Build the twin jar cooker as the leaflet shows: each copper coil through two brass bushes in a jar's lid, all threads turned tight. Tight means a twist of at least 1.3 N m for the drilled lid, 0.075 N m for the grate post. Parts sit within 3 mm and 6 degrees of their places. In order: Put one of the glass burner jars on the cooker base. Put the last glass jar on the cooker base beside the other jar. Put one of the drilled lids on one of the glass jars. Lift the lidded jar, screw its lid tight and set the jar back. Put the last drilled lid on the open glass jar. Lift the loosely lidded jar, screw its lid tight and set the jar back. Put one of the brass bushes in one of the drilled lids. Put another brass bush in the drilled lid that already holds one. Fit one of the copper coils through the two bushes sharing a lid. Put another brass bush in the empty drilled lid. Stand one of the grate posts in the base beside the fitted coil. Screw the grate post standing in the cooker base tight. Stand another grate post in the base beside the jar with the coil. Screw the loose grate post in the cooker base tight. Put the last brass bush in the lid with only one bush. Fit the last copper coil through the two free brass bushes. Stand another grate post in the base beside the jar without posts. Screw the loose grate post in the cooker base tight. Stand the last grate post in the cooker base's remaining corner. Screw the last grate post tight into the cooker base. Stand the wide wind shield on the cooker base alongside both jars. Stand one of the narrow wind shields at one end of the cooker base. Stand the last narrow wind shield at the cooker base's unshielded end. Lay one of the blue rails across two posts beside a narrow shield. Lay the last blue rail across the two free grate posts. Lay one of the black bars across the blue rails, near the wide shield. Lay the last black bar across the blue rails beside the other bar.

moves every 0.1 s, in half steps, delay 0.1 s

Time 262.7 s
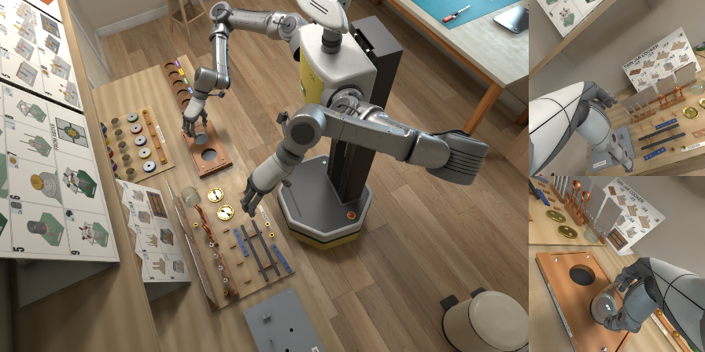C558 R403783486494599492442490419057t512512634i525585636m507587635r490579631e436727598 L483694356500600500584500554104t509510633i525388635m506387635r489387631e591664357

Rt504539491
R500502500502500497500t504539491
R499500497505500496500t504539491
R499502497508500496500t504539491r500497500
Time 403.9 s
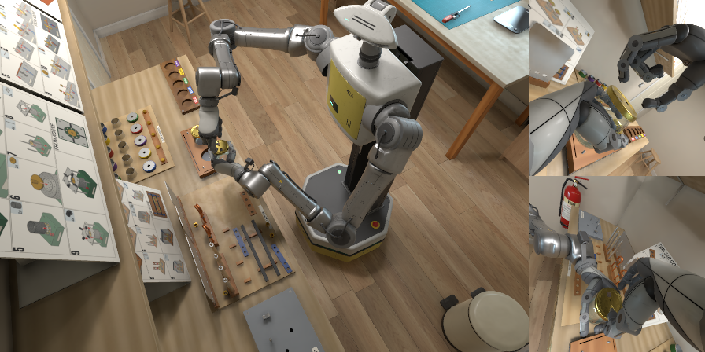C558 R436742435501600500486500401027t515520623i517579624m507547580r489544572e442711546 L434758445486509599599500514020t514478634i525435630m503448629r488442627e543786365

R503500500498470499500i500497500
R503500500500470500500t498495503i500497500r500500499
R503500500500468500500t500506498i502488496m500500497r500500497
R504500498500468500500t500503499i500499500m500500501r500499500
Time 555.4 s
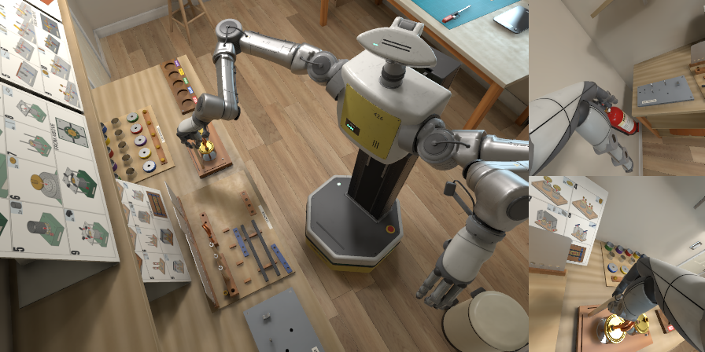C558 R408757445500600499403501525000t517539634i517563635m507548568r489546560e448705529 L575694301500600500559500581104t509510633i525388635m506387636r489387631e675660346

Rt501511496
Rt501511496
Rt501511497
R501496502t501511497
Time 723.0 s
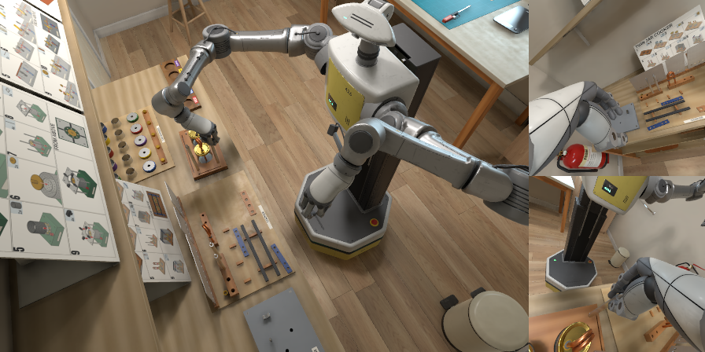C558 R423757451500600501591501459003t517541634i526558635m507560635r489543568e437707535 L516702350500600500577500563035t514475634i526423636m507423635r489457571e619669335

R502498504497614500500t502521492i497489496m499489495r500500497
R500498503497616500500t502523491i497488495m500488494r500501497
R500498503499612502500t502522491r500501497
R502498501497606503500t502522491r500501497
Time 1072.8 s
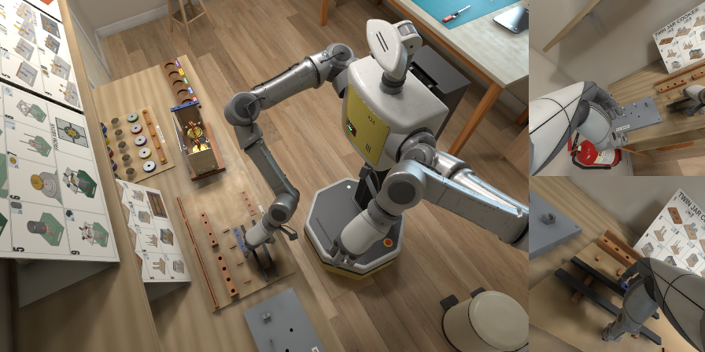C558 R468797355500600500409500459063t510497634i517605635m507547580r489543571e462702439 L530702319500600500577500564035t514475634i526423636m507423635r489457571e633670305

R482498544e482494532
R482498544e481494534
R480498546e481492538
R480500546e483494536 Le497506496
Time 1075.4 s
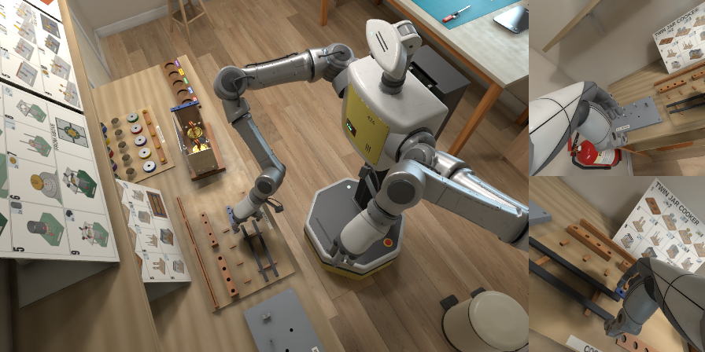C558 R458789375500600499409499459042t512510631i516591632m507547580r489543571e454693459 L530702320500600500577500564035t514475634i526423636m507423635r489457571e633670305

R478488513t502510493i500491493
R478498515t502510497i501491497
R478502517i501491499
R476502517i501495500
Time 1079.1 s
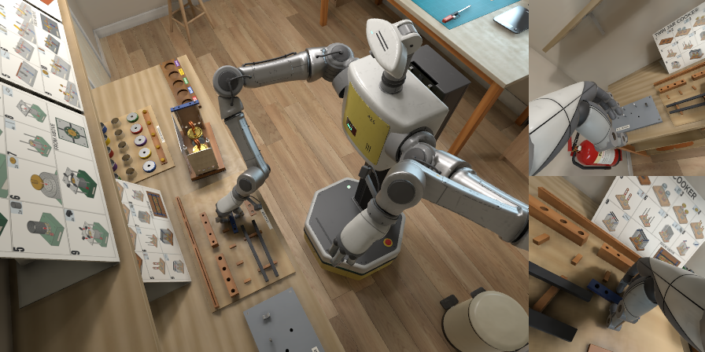C558 R440800386500600500405500469010t517532622i518571623m507547580r489544571e451700468 L530702320500600500577500564035t514475634i526423636m507423635r489457571e633670305

Rt500499500i500496501
Rt500499500i500496501
Ri500496500
Ri500495500
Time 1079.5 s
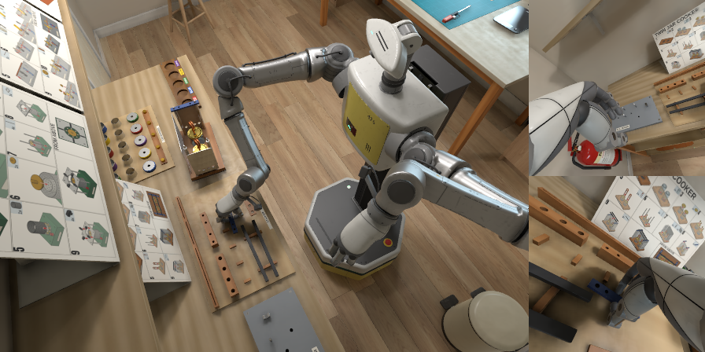C558 R440800386500600500405500469008t517533622i518567623m507547580r489544571e451700468 L530702320500600500577500564035t514475634i526423636m507423635r489457571e633670305

Rt500504499i500496499
Rt501514496i502488495m500500497r500500497
Rt502522491i504481489
Rt502523490i504479488m500500496r500500497
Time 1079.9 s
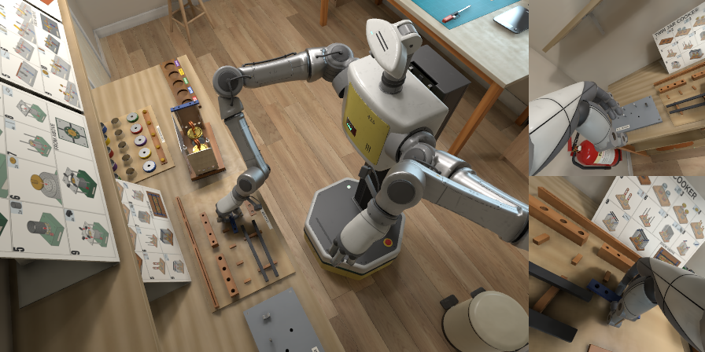C558 R440801386500600500405500469004t517535622i519564622m507547578r489544569e451701468 L530702320500600500577500564035t514475634i526423636m507423635r489457571e633670305

Rt502524490i504478488m500500497r500500497
Rt502523490m500500497r500500497
Rt502523491m500500497r500500497
Rt502523491m500500497r500501497
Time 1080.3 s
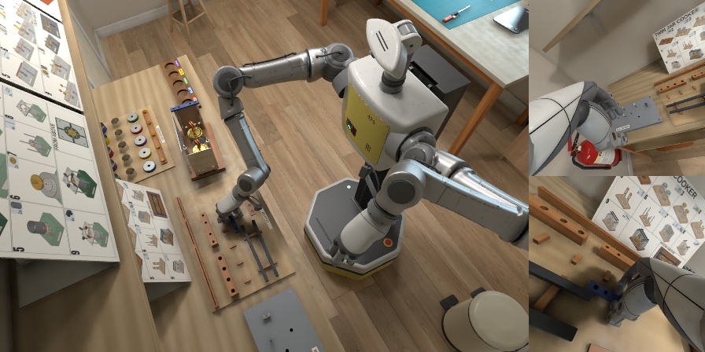C558 R440801386500600500405500469004t517536621i521564622m507547574r489544565e451701468 L530702320500600500577500564035t514475634i526423636m507423635r489457571e633670305

Rt503523491m500500497r500501497
R502498502t503523491m500500497r500501497
R502494502t503523491m500500497
R500484502t503523490m500501498r500501498
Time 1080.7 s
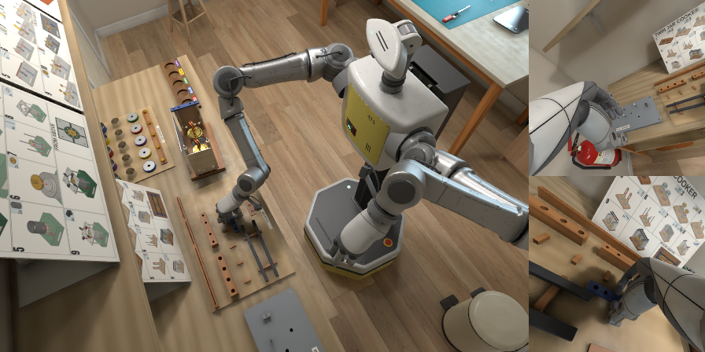C558 R440800386500600500405500469003t517536622i521564623m507547570r489545562e451700468 L530702319500600500577500564035t514475634i526423636m507423635r489457571e633670305

R500474502t503523490m500501498
R502466502t503523490r500502499
R502466502t503523490
R502474502t503523490e502480498
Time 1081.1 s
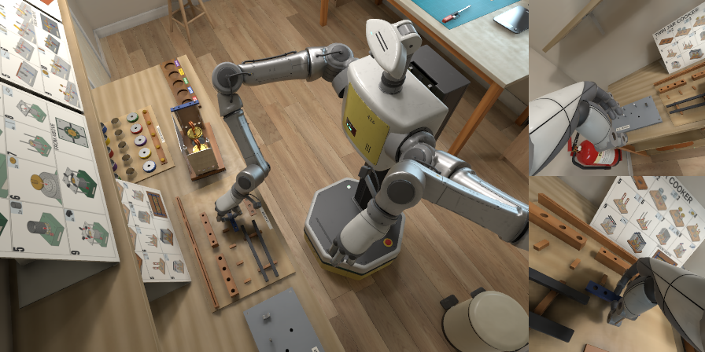C558 R440796386500600500405500469004t517536622i521564623m507548568r489547560e451698469 L530702320500600500577500564035t514475634i526423636m507423635r489457571e633669306

Rt503523490e503486494 Le495508493
Rt503523490
Rt503523490
Rt503523490
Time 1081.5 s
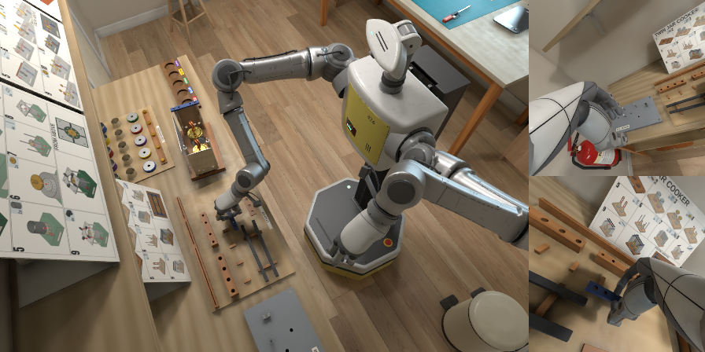C558 R440794386500600500405500469004t517536622i521564623m507548568r489547560e451695469 L530702319500600500577500564035t514475634i526423636m507423635r489457571e633670305

R499486508500504500500t503523490
R496466512500508500500t504523490
R494438517500512500500
R491414523500516500500e508440519
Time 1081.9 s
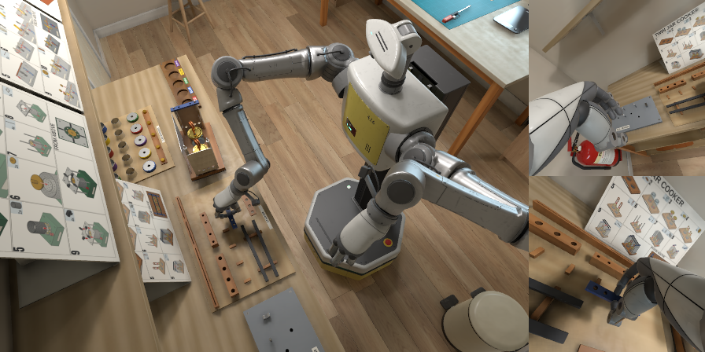C558 R439788388500600500404500473004t517536622i521564623m507548568r489547560e451690471 L530702320500600500577500564035t514475634i526423636m507423635r489457571e633670305

R488396529500520500500e513424522
R488390529502522500500e517420522
R488388531502524500500e521422523
R486390532500526500500e523426525
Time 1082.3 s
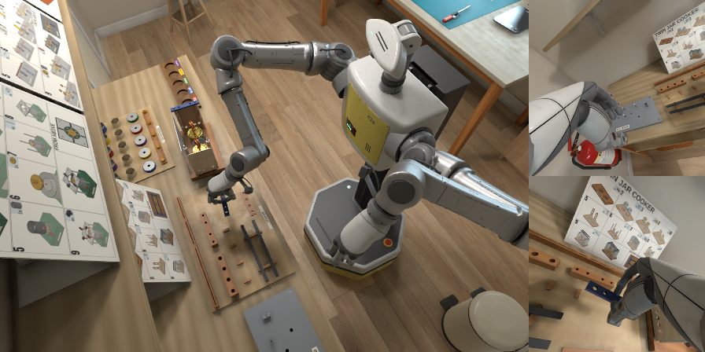C558 R437766393500600500401500488004t517536622i521564623m507548568r489547560e454675477 L530702320500600500577500564035t514475634i526423636m507423635r489457571e633670305

R483398540500528500500e523434525
R480414546502534498500
R477440551502538498500
R477462551500540500500
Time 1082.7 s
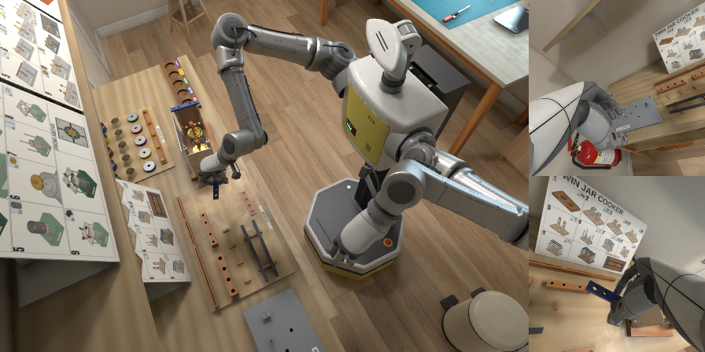C558 R433750401501600499400501508004t517536622i521564623m507548568r489547560e458665482 L530702320500600500577500564035t514475634i526423636m507423635r489457571e633670305

R477480551500540500500
R475490551502540500500
R475496551502540500500e502496502
R477498551502540500500e502496502
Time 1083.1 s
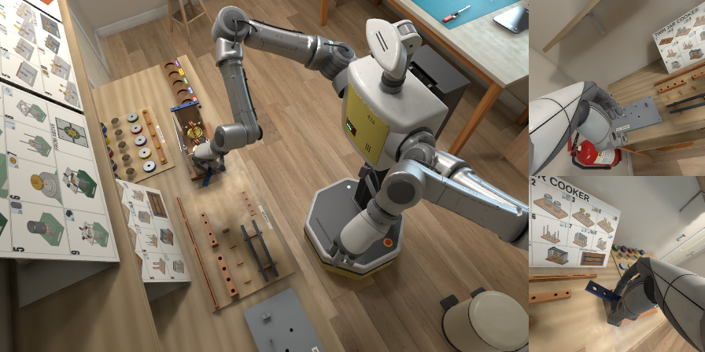C558 R428747412501600499408501538004t517536622i521564623m507548568r489547560e459662486 L530702320500600500577500564035t514475634i526423636m507423635r489457571e633670305

R477498551500540500500e501498504
R477498553500538500500
R477498553500538500500
R477498552502540500500
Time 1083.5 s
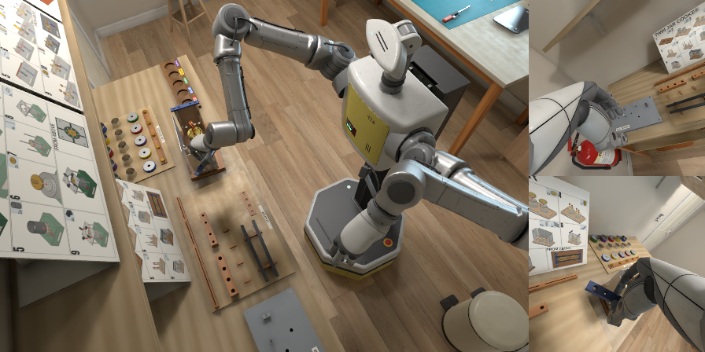C558 R423747422500600499421501562004t517536622i521564623m507548568r489547560e459662488 L530702320500600500577500564035t514475634i526423636m507423635r489457571e633670305

R477500551502540500500
R477498551500538500500
R477498552500538500500
R477498552500538500500
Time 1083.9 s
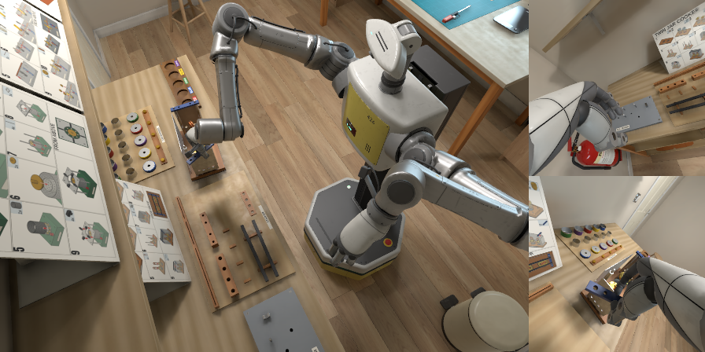C558 R418747432500600498442501581004t517536622i521564623m507548568r489547560e459663491 L530702320500600500577500564035t514475634i526423636m507423635r489457571e633670305

R477498551500540500500
R477498551500540500500e498504504
R479498550500536500500e498502502
R482498546502532500500
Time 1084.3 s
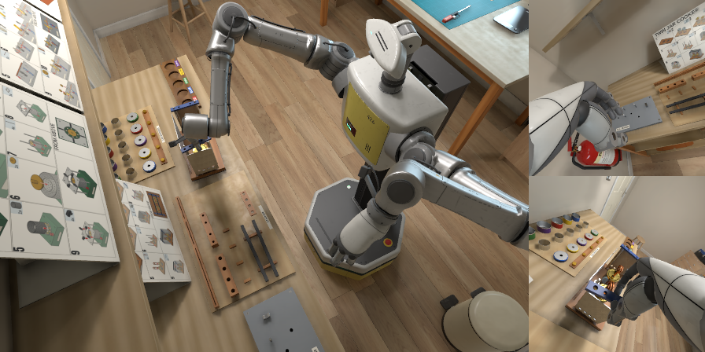C558 R413747442500600498466502594004t517536622i521564623m507548568r489547560e458663493 L530702320500600500577500564035t514475634i526423636m507423635r489457571e633669306

R487496535502524500500
R494498517500514500500
R499498506
hold
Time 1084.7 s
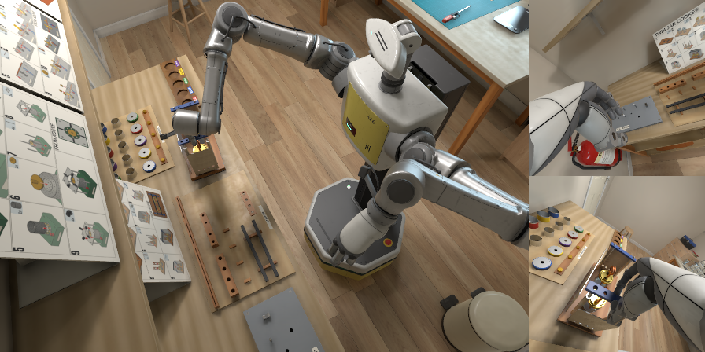C558 R411747446500600498477502597004t517536622i521564623m507548568r489547560e458664494 L530702320500600500577500564035t514475634i526423636m507423635r489457571e633669306

hold
R504502501494498501500
R506508501486496502500t506523490
R506512503
R504514502494500501500t506523490
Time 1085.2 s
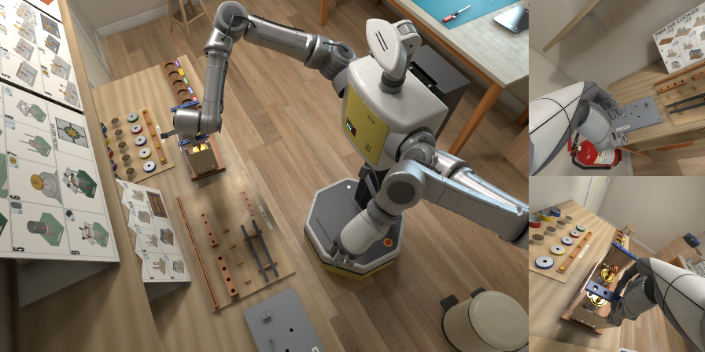C558 R411748446499600494476506597004t517536622i521564623m507548568r489547560e458664496 L530702319500600500577500564035t514475634i526423636m507423635r489457571e633669306

R502512500t506523490
R502512500t506523490
R502514502t506523490
R504516502t507523490
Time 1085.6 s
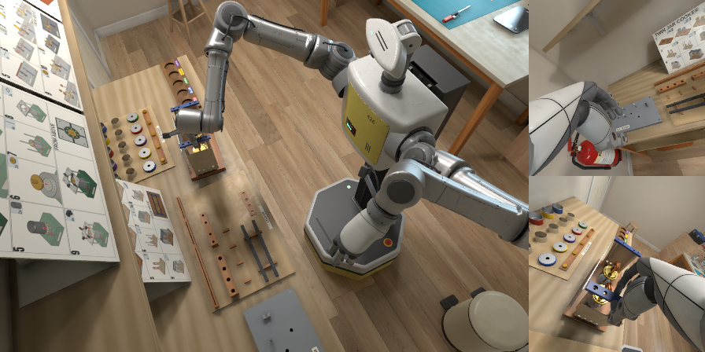C558 R411752446499600492476508597004t517536622i521564623m507548568r489547560e457666497 L530702320500600500577500564035t514475634i526423636m507423635r489457571e633669306

R504516502t507523490i503478487
R502512502t507523490
R502506502t506523490
Rt507523489i505479487
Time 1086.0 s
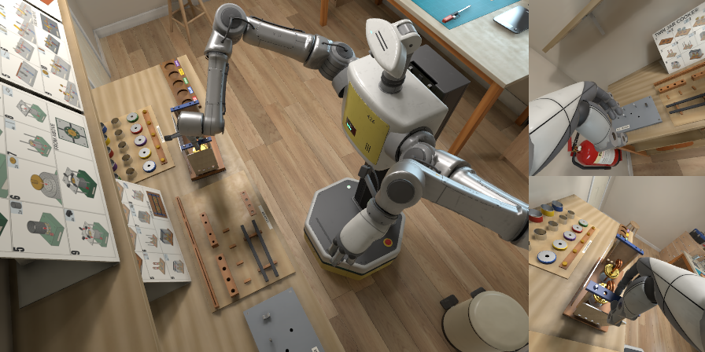C558 R411755446499600492476508597004t517536622i519564623m507548568r489547560e457667497 L529702320500600500577500564035t514475634i526423636m507423635r489457571e633669306

Rt507523489
Rt507523490
Rt505518493i503484491
Rt502506498i501494497
Rt500499500i500501500
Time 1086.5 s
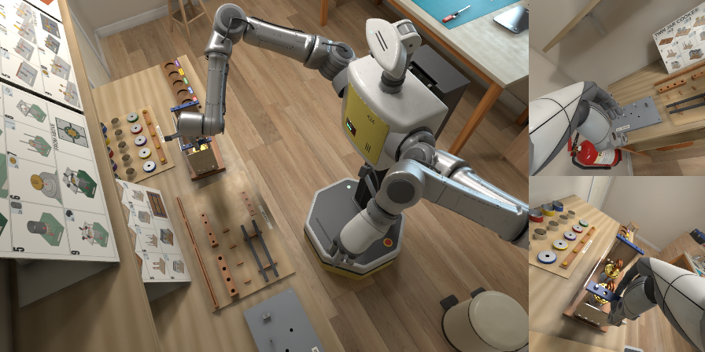C558 R411755446499600491476508597004t517536622i519564623m507548568r489547560e457667497 L530702320500600500577500564035t514475634i526423636m507423635r489457571e633669306

hold
R502500502t500499500
Rt500499500i500501500
Rt500497500i500502500
Rt499493500i499507500m500499504r500498503
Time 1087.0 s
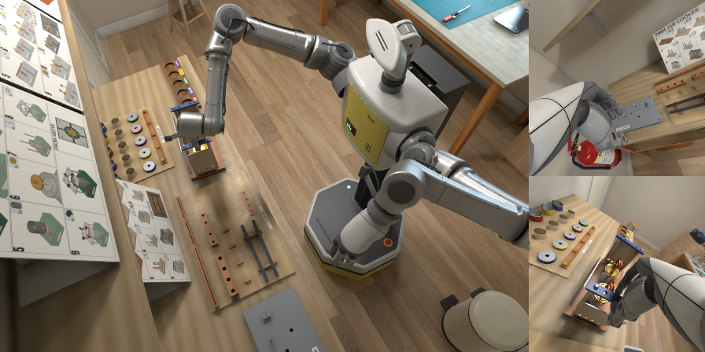C558 R412755446499600491476508597008t517533622i518567623m507548568r489547560e457667497 L530702320500600500577500564035t514475634i526423636m507423635r489457571e633669306

Ri499507500m500499506r500497507
Rm500500506r500497507
R502498502t500499500m500500507r500499506
Rm500500506r500500504
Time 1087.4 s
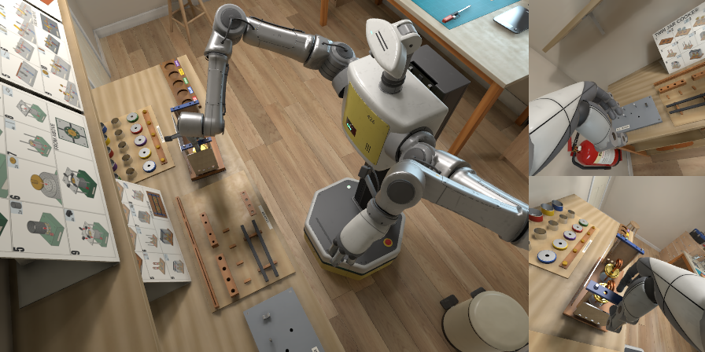C558 R412755446499600491476508597017t516527622i517574623m507547575r489544568e457667497 L530702320500600500577500564035t514475634i526423636m507423635r489457571e633669306

Rr500500503
Rm500500502
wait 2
R502496502
R502486502
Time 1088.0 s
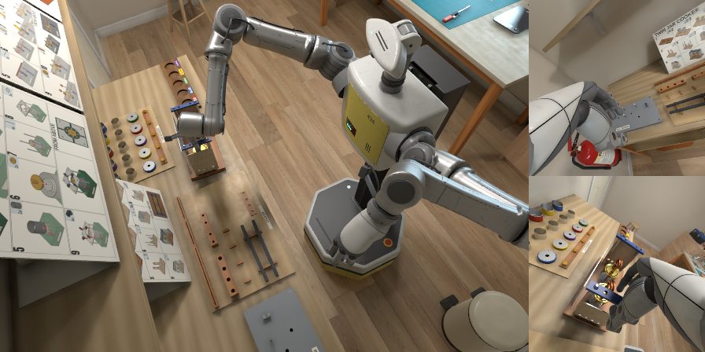C558 R412755446499600491476508597017t516528622i517574623m507547580r489544571e457667497 L530702320500600500577500564035t514475634i526423636m507423635r489457571e633669306

R502474502
R502464502
R502462502
R502474502
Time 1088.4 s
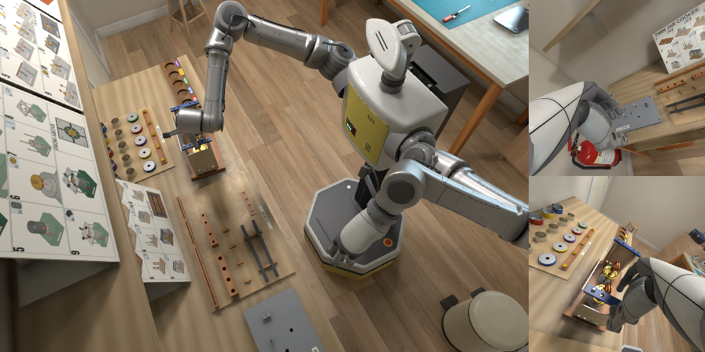C558 R412749446499600491476508597017t516528622i517574623m507547580r489544571e458665498 L530702320500600500577500564035t514475634i526423636m507423635r489457571e633669306

hold
hold
hold
hold
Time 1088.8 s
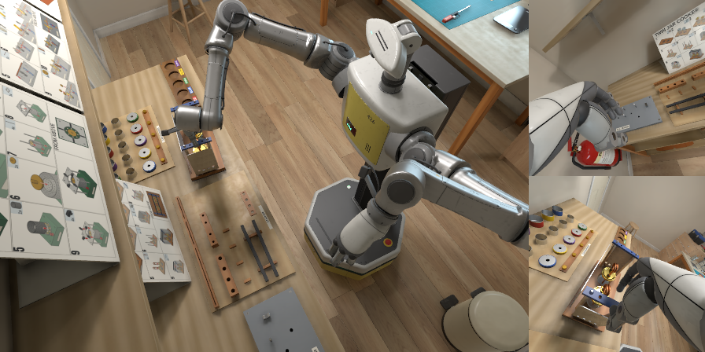C558 R412747446499600491476508597017t516528622i517574623m507547580r489544571e458664498 L530702320500600500577500564035t514475634i526423636m507423635r489457571e633669306

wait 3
R505484495
R509468489
R510460485
R510466487e508484485
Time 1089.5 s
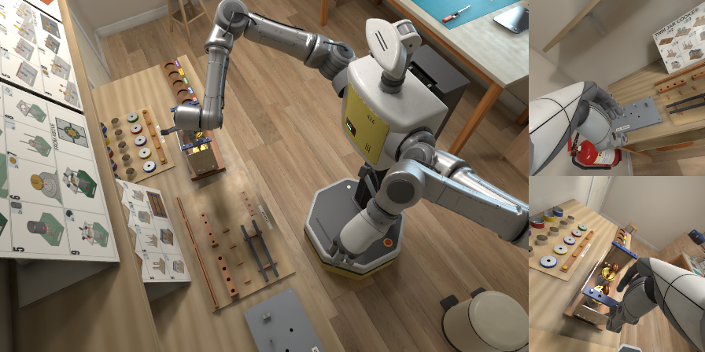C558 R412745444499600491476508597017t516528622i517574623m507547580r489544571e459663498 L529702320500600500577500564035t514475634i526423636m507423635r489457571e633669306

R505478493
hold
hold
hold
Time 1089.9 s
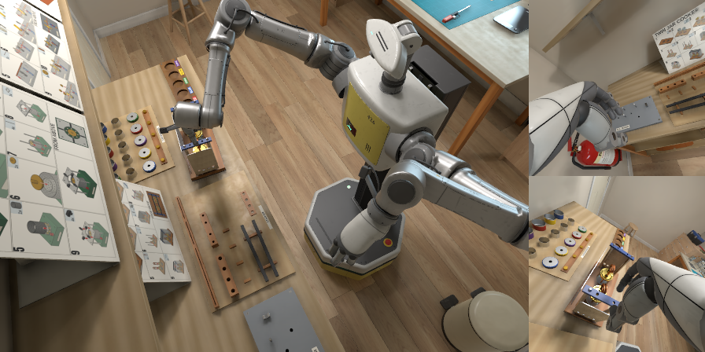C558 R413740442499600492476508597017t516528622i517574623m507547580r489544571e460660496 L530702320500600500577500564035t514475634i526423636m507423635r489457571e633670305

hold
hold
Rt500499501i500501502m500500501
Rt498493507i500510509m499501513
Rt496480512i502524512m498511534
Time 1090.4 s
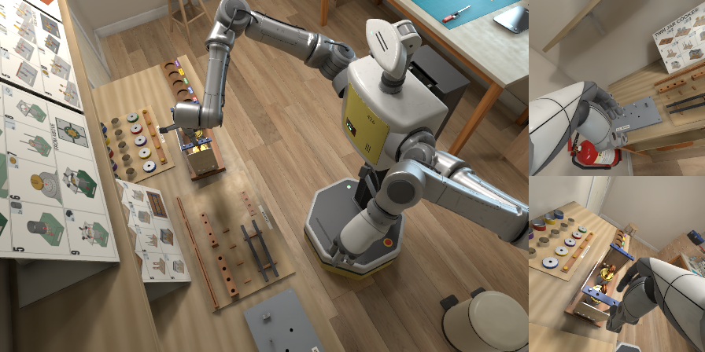C558 R413740442499600492476508597018t516527623i517575625m507547581r489544571e460660496 L530702320500600500577500564035t514475634i526423636m507423635r489457571e633670305

Rt494469510i506531508m499541549
Rt495473504i506521503m501555539
Ri506508500m502545517
Rt499492498i503504499m501528502
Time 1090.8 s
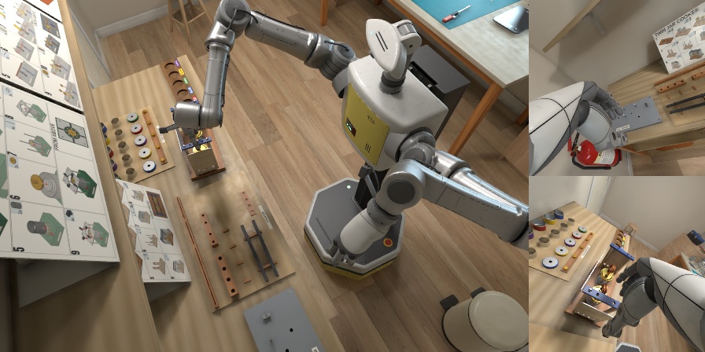C558 R413740442499600491476508597083t510497635i522608636m506585633r489544571e460660496 L530702320500600500577500564035t514475634i526423636m507423635r489457571e633670305

hold
hold
R512498481500488500500t501506501i500499500m500493500
R523498461500476500500t502510501i500495500m500489500
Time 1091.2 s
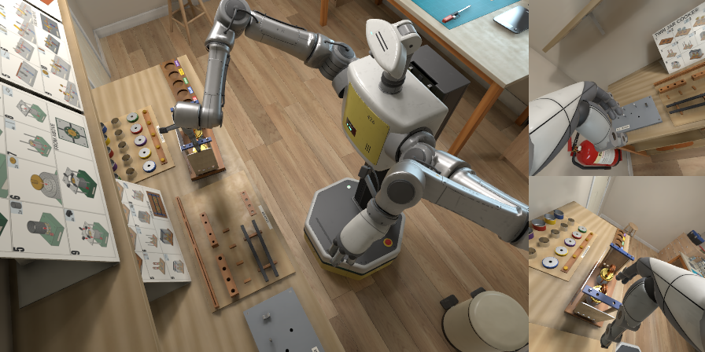C558 R413740442499600492476508597104t509490633i525611635m507612635r489544571e460660496 L530702320500600500577500564035t514475634i526423636m507423635r489457571e633670305

R534498442502468500500t502511500i500492499m500488500
R538498436502464500500t502510500i501495499m500490500
R541498431502462500500t502510500i501497498m500490500
R541500431502462500500t502510500i500496499m500489500e503494458
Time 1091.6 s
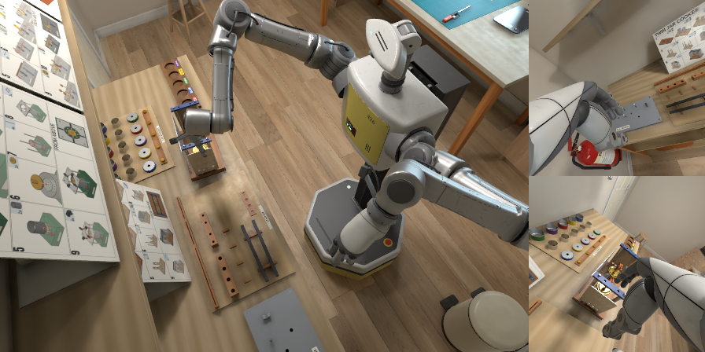C558 R420740430501600493454507588078t511504634i526601636m507597635r489544571e460659489 L530702320500600500577500564035t514475634i526423636m507423635r489457571e633670305

R539500432500460500500t502510500i500493500m500489500e503494458
R539498432500460500500t502510500i500490500m500489500e503496460
R541498433500460500500t502510500i500489500m500490500e503500460
R539498432500462500500t501509500i500489500m500490500e505500458
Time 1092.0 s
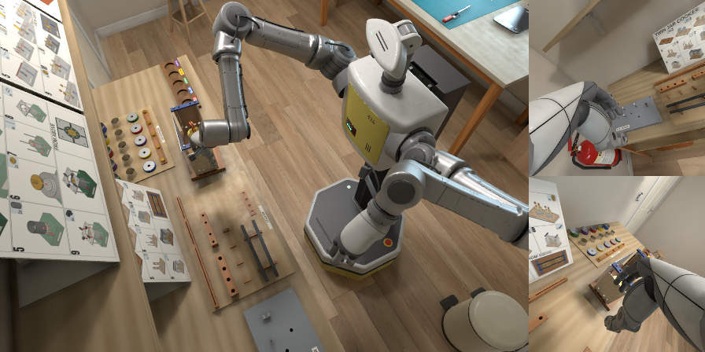C558 R428740415502600495431505572053t513517634i526591636m507582635r489544571e461658481 L530702319500600500577500564035t514475634i526423636m507423635r489457571e633669306

R539500432500462500500t501509500i500490500m500495500
R539498432500462500500t501507500i500490500m500495500
R539498432500460502500t500502500i500495500
R539498432500460502500t500502500i500495500
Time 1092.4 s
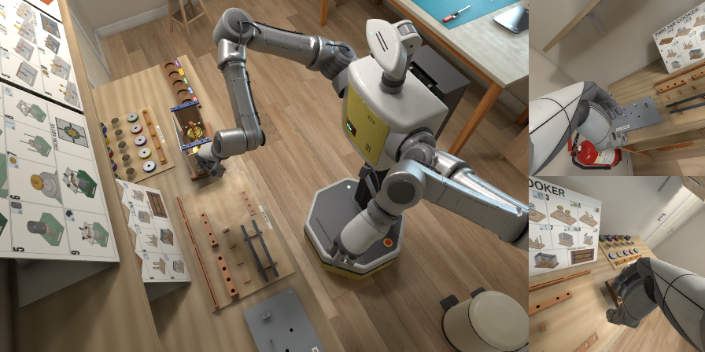C558 R436740400503600497414504551032t515527634i526578636m507574635r489544571e463658473 L530702319500600500577500564035t514475634i526423636m507423635r489457571e633670305

R541500433500460502500i500498500
R541498433500462502500t501510498i499494499m500495498r500500498
R539500432500462502500t500501500i500498500m501500500r500500501e509504459
R539502430500462500500t500504499i500497499m500498499r500500499e510506457
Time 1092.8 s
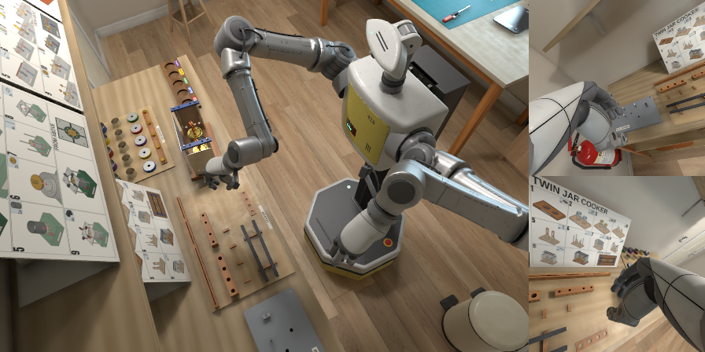C558 R443740388503600499404503528026t515530634i525574635m507571635r489544571e464659467 L530702320500600500577500564035t514475634i526423636m507423635r489457571e633670305

R539514432500460500500t499496501i501500500m500503501r500500501e505516458
R539528434500460502500e501526458
R538550436498462502500i500501501m500502501e498538453
R536570438498466502500
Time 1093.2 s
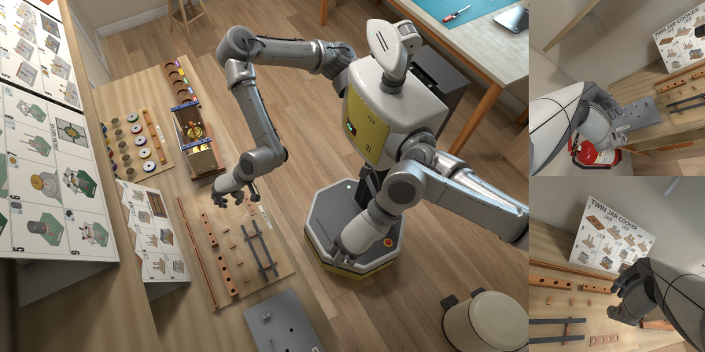C558 R452744371502600501400502497027t515530634i526572635m507573635r489544571e465663455 L530702319500600500577500564035t514475634i526423636m507423635r489457571e633670305

R531588448498470502500
R526598457498474500500
R523604463498476500500e493574459
R523604465498478502500e497576457
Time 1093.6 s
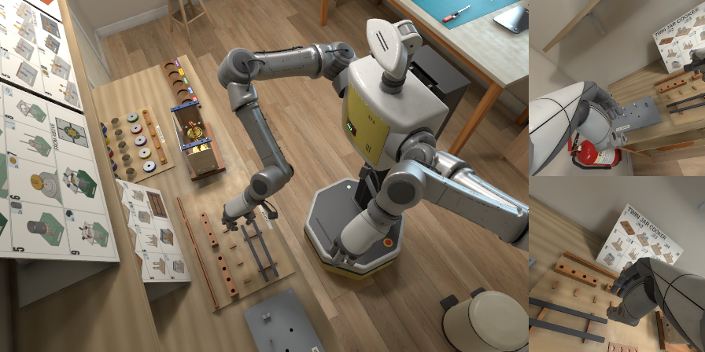C558 R458762360501600501403501476027t515529634i526572636m507573635r489544571e464677446 L530702319500600500577500564035t514475634i526423636m507423635r489457571e633670305

R522600467498480502500e501574460
R520592470498482502500e500574468
R515572478498484500500e501560476
R510550485498490500500e502542484
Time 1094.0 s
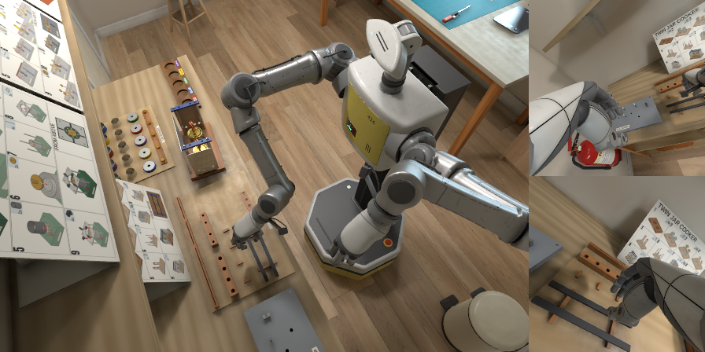C558 R462780353500600502407501463027t515529634i526572636m507573635r489544571e464687439 L530702319500600500577500564035t514475634i526423636m507423635r489457571e633670305

R505524495
hold
R501498504498500502500
hold
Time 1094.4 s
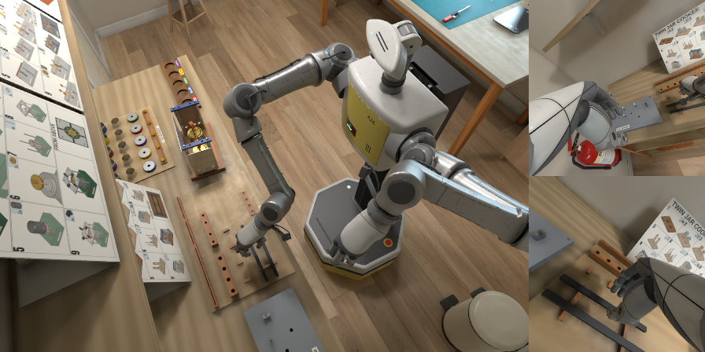C558 R463787351500600501409501459027t515529634i526572636m507573635r489544571e465693437 L530702319500600500577500564035t514475634i526423636m507423635r489457571e633670305

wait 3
R500498502
hold
R500498502
hold
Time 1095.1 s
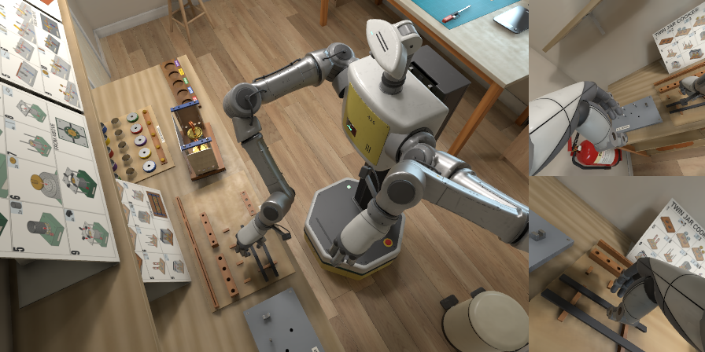C558 R463787351500600500409500459027t515529634i526572636m507573635r489544571e465693437 L530702319500600500577500564035t514475634i526423636m507423635r489457571e633670305

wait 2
R501508504
R501520506498498498500
R501528506
R499528506
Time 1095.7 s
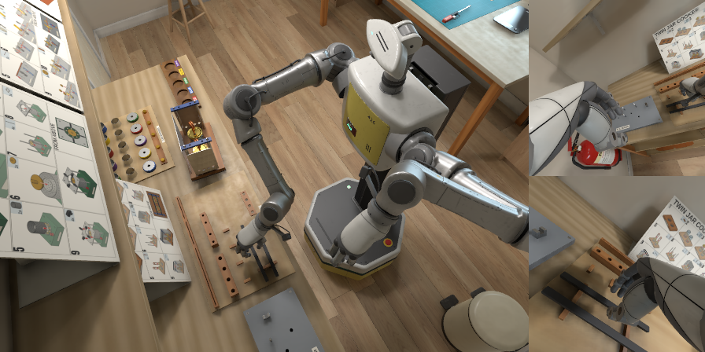C558 R463791351501600500409501458027t515529634i526572636m507573635r489544571e464696438 L530702319500600500577500564035t514475634i526423636m507423635r489457571e633670305

R502526502
R502522502
R502514502
hold
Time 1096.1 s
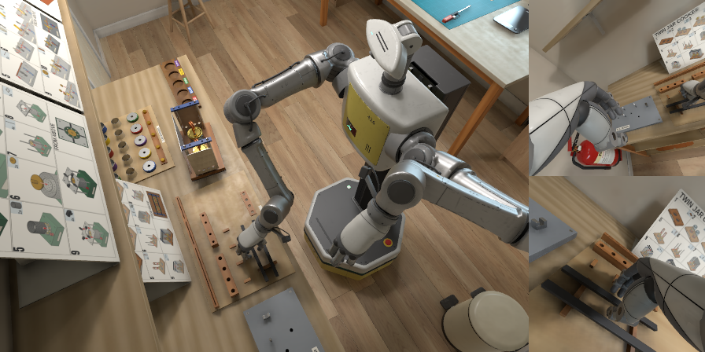C558 R463795351501600500409501458027t515529634i526572636m507573635r489544571e464699437 L530702319500600500577500564035t514475634i526423636m507423635r489457571e633670305

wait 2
Rt501504500i500495500m500496500
Rt501505500i500494500m500495500
Rt501505500i500494500m500495500
Rt501504500i500494500m500495500
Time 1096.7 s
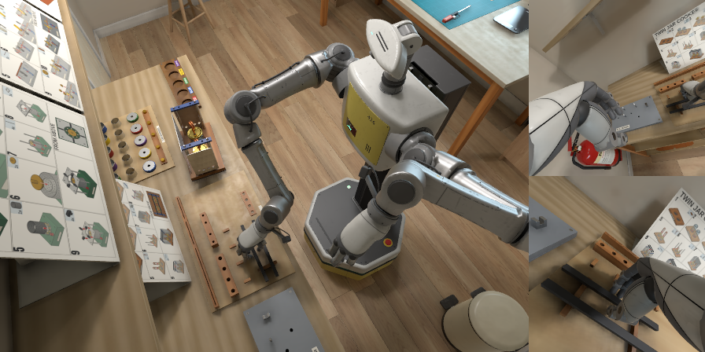C558 R463796351501600500409501458019t516533634i526567636m507569635r489544571e464700437 L530702319500600500577500564035t514475634i526423636m507423635r489457571e633670305

Rt501503500i500494500m500495500
Rt501503501i500493500m500495500
Rt501504500i500499499m500495500
Rt500499500m500494500
